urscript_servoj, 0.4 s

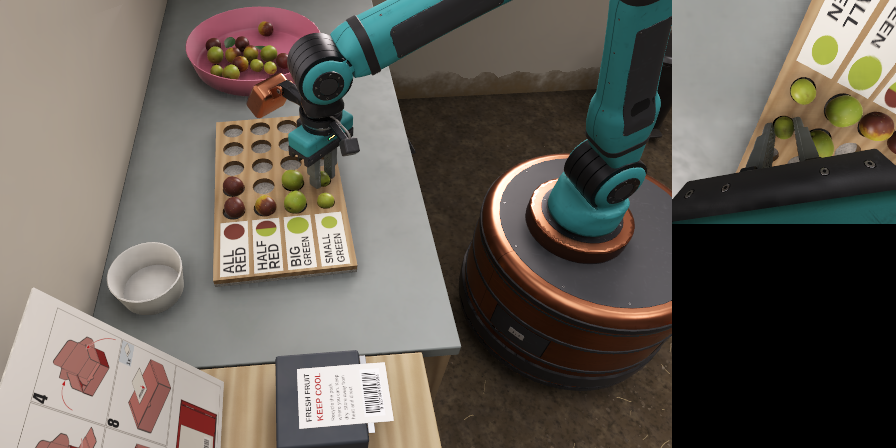R joints -18 11 99 0 69 62, 722 212 34, 0 0 -100, 70 72 0, 26. Camera 703 901 721, -1 -64 -77, -100 1 0
servoj([-0.3097, 0.2002, 1.7332, 0.0007, 1.2047, 1.0785])
rq_move(194)

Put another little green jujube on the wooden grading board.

servoj([-0.3063, 0.2006, 1.7336, 0.0006, 1.2040, 1.0751])
rq_move(199)
